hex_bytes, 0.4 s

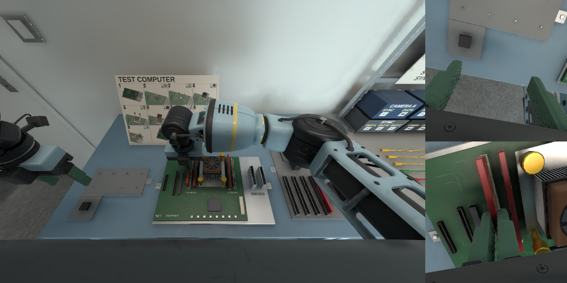R -86 455 264, 0 100 0, 100 0 0, 6. L -375 348 159, 0 100 0, 100 0 -1, 78. Base. Head 0 50. Camera 525, 0 77 64, 100 0 0

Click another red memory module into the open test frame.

7FE801832800800800FFF8008008008008008004AB800800800800800
